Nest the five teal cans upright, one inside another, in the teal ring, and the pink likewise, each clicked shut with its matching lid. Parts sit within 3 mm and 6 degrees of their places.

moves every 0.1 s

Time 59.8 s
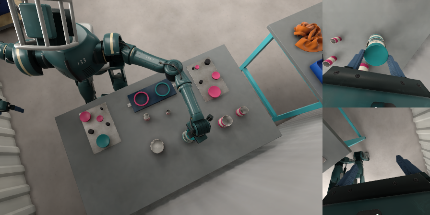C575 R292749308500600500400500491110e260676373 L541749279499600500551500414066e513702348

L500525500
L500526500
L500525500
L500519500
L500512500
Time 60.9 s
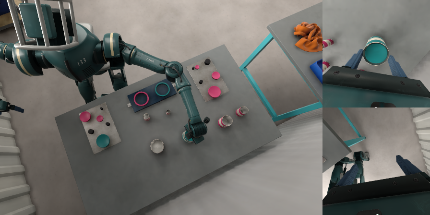C575 R292749308500600500400500491110e260676373 L541764279499600500551500414073e514707349

hold
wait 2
L494495500
L486490499
L475490498500501500500
L463494498500501500521
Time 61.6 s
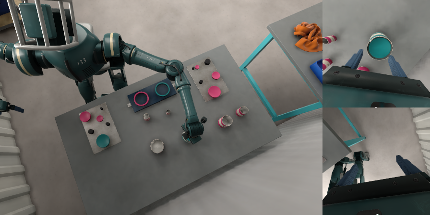C575 R292749308500600500400500491110e260676373 L535760278499600500551500414073e515706351

L454496497
L448497497e501496503
L447498497e499494498
L447500497
L446500497
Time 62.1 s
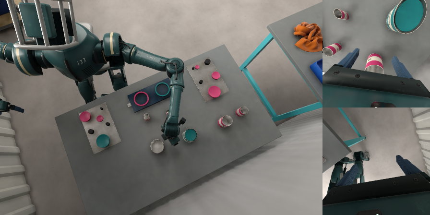C575 R292749308500600501400500491110e260676373 L507759277500600500550500414094e515704352

L446500497
L446501497
L447502497
L447502497e489495480
L447503497e486493477
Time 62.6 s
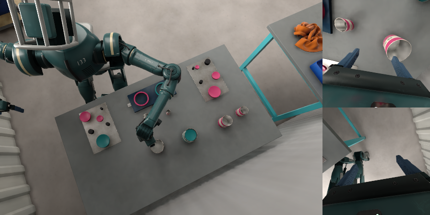C575 R292749308500600500400500491110e260676373 L478760275500600500551500414094e511703343

L447503497
L447504497
L447505498
L448505497
L447507497
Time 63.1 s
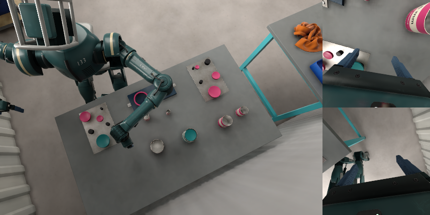C575 R292749308500600500400500491110e260676373 L451762274500600500551500414094e500701328

L447508497
L448509497500500500500e468500473
L449512497e465500474
L453515497
L459518498
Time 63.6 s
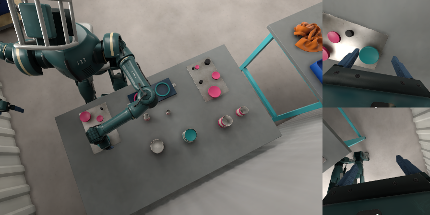C575 R292749308500600500400500491110e260676373 L422767272500600501550500414094e482702313

L471519499
L483518499
L493510499
L499503500
hold
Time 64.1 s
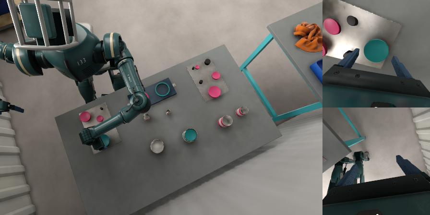C575 R292749308500600500400500491110e260676373 L411775272500600500551500414094e475706309

hold
L500505500
L500510500
L500513500
L500512499
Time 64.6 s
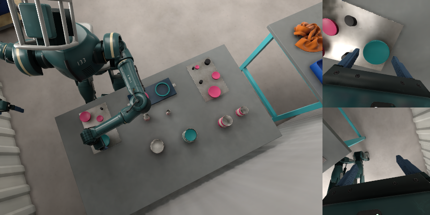C575 R292749308500600500400500491110e260676373 L411779272500600500551500414094e475708309

L500509499
L500505500
hold
hold
L500500500500500500460
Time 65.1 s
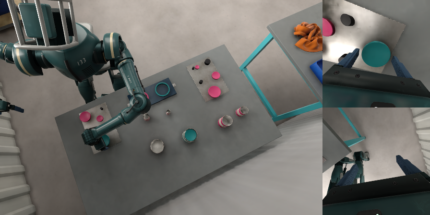C575 R292749308500600500400500491110e260676373 L411781272500600500551500414094e474709309

L500500500500500500460
L500500500500500500460
L500500500500500500460
L500500500500500500490
L500500500500500500490
L500500500500500500490
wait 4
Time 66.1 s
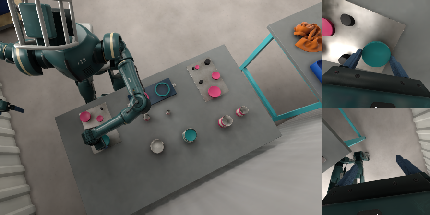C575 R292749308500600500400500491110e260676373 L411781272500600500551500414079e474709309

L501492500
L504483501
L514477502
L525475502
L537477503
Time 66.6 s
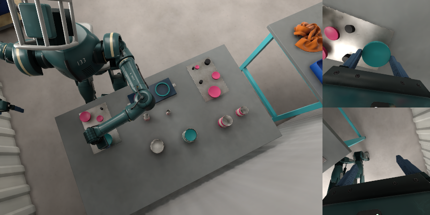C575 R292749308500600500400500491110e260676373 L417772272500600500551500414079e480705312

L545480504
L549484505
L549487505e532492527
L550490505
L551491505
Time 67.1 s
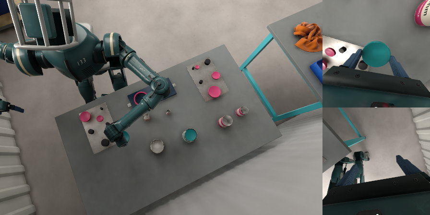C575 R292749308500600500400500491110e260676373 L446763275500600500550500414079e498701326

L551492505
L551493505
L551494505
L551494505
L551495505
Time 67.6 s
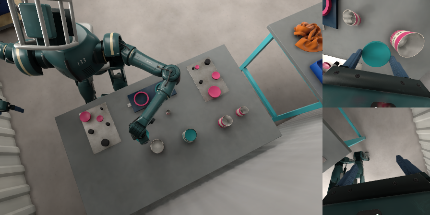C575 R292749308500600500400500491110e260676373 L475760278499600500550500414079e511703342

L550496505e512499524
L551496505
L551496505
L552497505
L551498505501501500500
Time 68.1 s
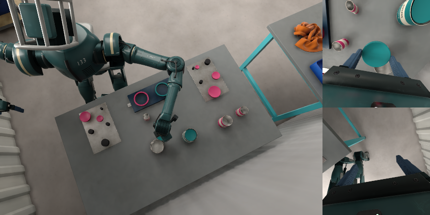C575 R292749308500600500400500491110e260676373 L503758281499600500550500413079e516704354

L551498505
L551498505500500499500
L552498506
L551499505
L549500505
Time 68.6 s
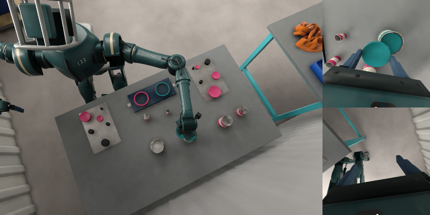C575 R292749308500600500400500491110e260676373 L531757284499600500550501413079e517705357

L545501504
L535502503e497496493
L524502502
L512501500
hold
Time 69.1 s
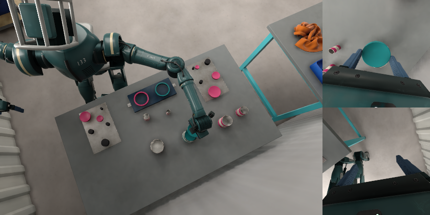C575 R292749308500600500400500491110e260676373 L545758285500600500550501413079e516704354

L500500500
hold
L500500500
hold
L498501497
L495502493
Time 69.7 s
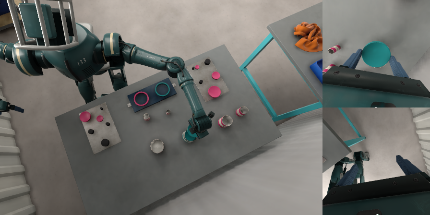C575 R292749308500600500400500491110e260676373 L545758285500600500550500413079e516705354

L492503489
L490505487
L491506489
L495506493
L497506496
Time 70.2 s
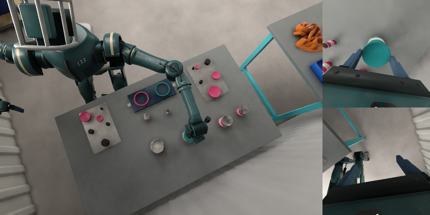C575 R292749308500600500400500491110e260676373 L541760279500600500550500413079e514705349

L499508499
L500509500
L500509501
L500510501
L501510501
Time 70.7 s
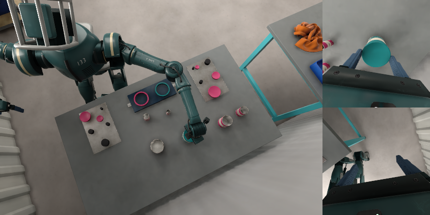C575 R292749308500600500400500491110e260676373 L541764279500600500550500413079e514706349

L501514502501500500500
L501517503502500500500
L501518503
hold
hold
